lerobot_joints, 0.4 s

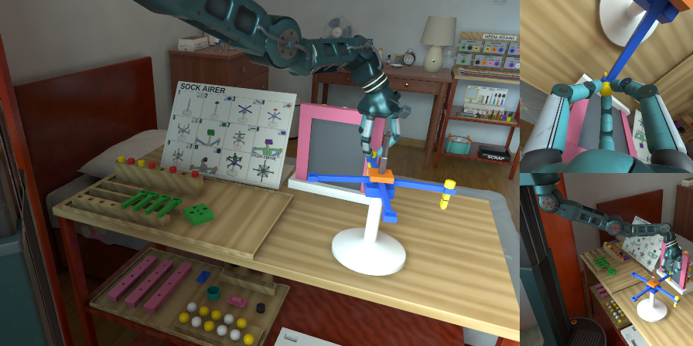R joints -13 58 31 -35 -66 -123, 683 79 980, -3 -5 -100, -80 60 -1, 15, tips 0 -16 151, 13 8 151, -14 8 152. Torso joints 771. Base. Camera 0 -605 1340, 43 80 -42, 89 -46 3
{"j1.pos": -13.5, "j2.pos": 57.5, "j3.pos": 31.1, "j4.pos": -35.0, "j5.pos": -66.5, "j6.pos": -122.7, "grip.pos": 10, "thumb_x.pos": 0.0, "thumb_y.pos": -16.0, "thumb_z.pos": 151.2, "index_x.pos": 13.4, "index_y.pos": 7.8, "index_z.pos": 151.3, "middle_x.pos": -13.8, "middle_y.pos": 8.0, "middle_z.pos": 151.5, "t1.pos": 770.7, "forward.pos": 0.0, "left.pos": 0.0, "turn_left.pos": 0.0}

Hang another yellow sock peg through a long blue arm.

{"j1.pos": -13.5, "j2.pos": 57.5, "j3.pos": 31.1, "j4.pos": -35.0, "j5.pos": -66.5, "j6.pos": -122.7, "grip.pos": 14, "thumb_x.pos": 0.0, "thumb_y.pos": -19.2, "thumb_z.pos": 151.7, "index_x.pos": 16.0, "index_y.pos": 9.4, "index_z.pos": 151.7, "middle_x.pos": -16.5, "middle_y.pos": 9.7, "middle_z.pos": 151.9, "t1.pos": 770.7, "forward.pos": 0.3, "left.pos": 0.0, "turn_left.pos": 0.0}
